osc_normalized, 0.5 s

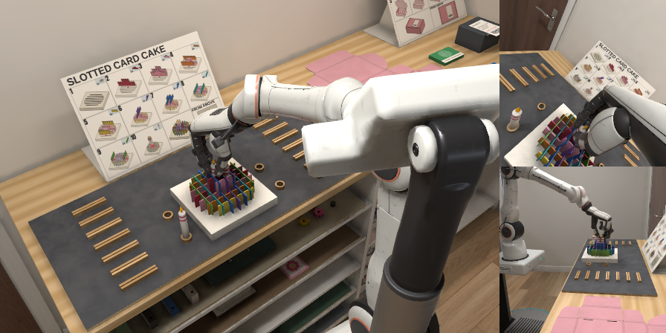R 621 68 127, 5 1 -100, 94 33 5, 6, tips 22 50 176, 34 75 178, 9 80 178, -14 61 79, -31 60 72. Base. Camera -227 401 914, 67 -34 -66, -49 -87 -4

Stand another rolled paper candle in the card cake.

[0.001, -0.002, 0.000, 0.000, 0.000, 0.000, 0.79, 0.004, -0.062, 0.010, 0.003, 0.051, 0.003, 0.001, 0.061, 0.013, 0.001, -0.004, 0.007, 0.000, 0.000, 0.000, 0.000, 0.000, 0.000]
